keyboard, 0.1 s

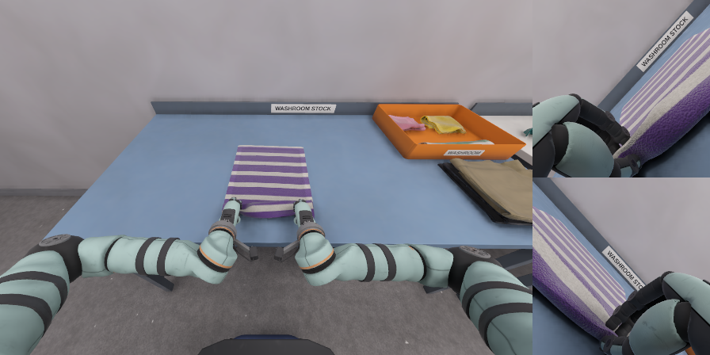R 95 474 300, 1 85 53, 2 -53 85, 6, tips 13 30 104, 17 48 105, 4 48 105. L -88 472 303, 2 85 53, -2 53 -85, 3, tips 14 -32 102, 18 -47 103, 3 -49 104. Base. Head 0 34. Camera 1295, 0 72 69, 100 0 0

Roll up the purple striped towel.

R> x1 L> f1 x3 thumb 0 2 2 index 0 -1 1 middle 0 -1 1
